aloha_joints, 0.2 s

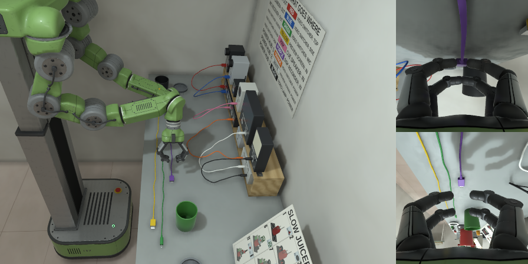R joints -10 -23 71 52 22 -130 52, 467 -232 91, 0 -42 -91, 100 1 0, 26, tips 18 -21 131, 18 21 130, -18 21 130, -18 -21 130. L joints -16 -15 63 29 -11 -115 58, 460 287 30, 0 78 -62, -100 0 0, 15, tips 19 14 130, 18 -16 130, -18 -6 130, -18 6 130. Torso joints 806. Base. Camera 419 -1101 1070, 12 73 -68, 99 -8 9
[-0.277, -0.263, 1.094, 0.505, -0.194, -2.004, 1.019, 0.12, 0.019, 0.014, 0.130, 0.018, -0.016, 0.130, -0.018, -0.006, 0.130, -0.018, 0.006, 0.130, -0.181, -0.403, 1.239, 0.915, 0.382, -2.269, 0.900, 0.21, 0.018, -0.021, 0.131, 0.018, 0.021, 0.130, -0.018, 0.021, 0.130, -0.018, -0.021, 0.130, 0.806, 0.000, 0.000, 0.000]

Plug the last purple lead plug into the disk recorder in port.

[-0.271, -0.337, 1.197, 0.562, -0.106, -2.042, 0.982, 0.00, 0.019, 0.006, 0.126, 0.018, -0.003, 0.124, -0.018, 0.005, 0.123, -0.018, -0.005, 0.123, -0.181, -0.404, 1.240, 0.916, 0.382, -2.269, 0.900, 0.21, 0.018, -0.021, 0.131, 0.018, 0.021, 0.130, -0.018, 0.021, 0.130, -0.018, -0.021, 0.130, 0.806, 0.000, 0.000, 0.000]
